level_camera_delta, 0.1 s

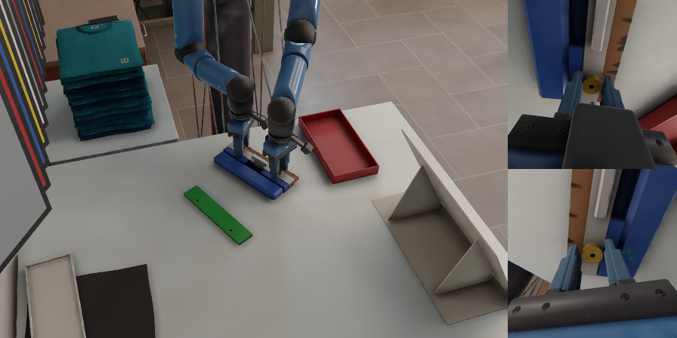R -39 1143 1251, 0 100 0, -37 0 -93, 34. L 74 1143 1151, 0 100 1, 71 0 70, 29. Camera 1186, 0 70 71, 100 0 0

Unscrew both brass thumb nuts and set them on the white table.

R500499500500500500480 L500500500500500500485
